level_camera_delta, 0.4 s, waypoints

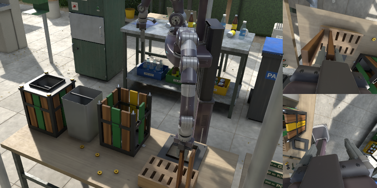R 23 704 2001, 0 100 0, -1 0 100, 94. L 235 1017 1070, 0 100 0, -90 0 44, 30. Base. Camera 1323, 1 51 86, 100 -2 0

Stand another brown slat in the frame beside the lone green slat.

R500500500500500500500 L500493500500500500470 B500500500
